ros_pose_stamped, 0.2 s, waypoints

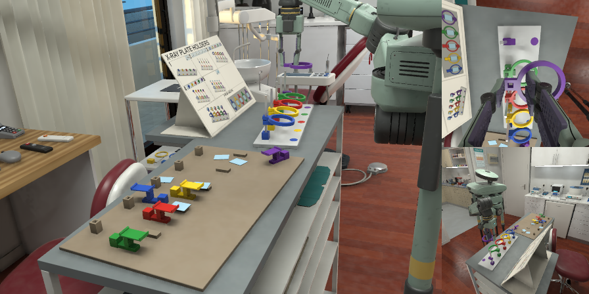R 736 -287 194, 2 3 -100, -89 -45 -3, 32. Base. Camera -137 894 468, 67 -64 -37, -71 -70 -7
pose: {position: {x: 0.7356, y: -0.2867, z: 0.1939}, orientation: {x: -0.852, y: 0.523, z: -0.002, w: 0.017}}
gripper: {position: 0.0320}
base: {forward: 0.0000, left: 0.0000, turn_left: 0.000}

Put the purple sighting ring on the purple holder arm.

pose: {position: {x: 0.7794, y: -0.3365, z: 0.1937}, orientation: {x: -0.851, y: 0.524, z: -0.010, w: 0.013}}
gripper: {position: 0.0252}
base: {forward: 0.0002, left: 0.0002, turn_left: 0.000}
